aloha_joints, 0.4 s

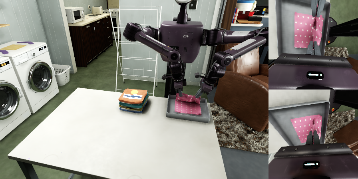R joints 108 16 -116 108 -50 18 96, 370 42 899, -16 24 -96, -99 0 17, 3. L joints 112 55 -124 121 -56 20 68, 372 148 903, -16 -34 -93, -99 0 17, 4. Torso joints 705. Base. Camera 1389 -27 1513, -84 -20 -51, -23 97 -1
[1.958, 0.957, -2.165, 2.118, -0.976, 0.345, 1.181, 0.03, 1.880, 0.271, -2.020, 1.891, -0.874, 0.322, 1.678, 0.03, 0.705, 0.000, 0.000, 0.000]

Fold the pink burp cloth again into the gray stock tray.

[1.916, 0.864, -2.201, 1.975, -0.929, 0.403, 1.140, 0.04, 1.836, 0.238, -2.060, 1.762, -0.857, 0.380, 1.598, 0.03, 0.705, 0.000, 0.000, 0.000]
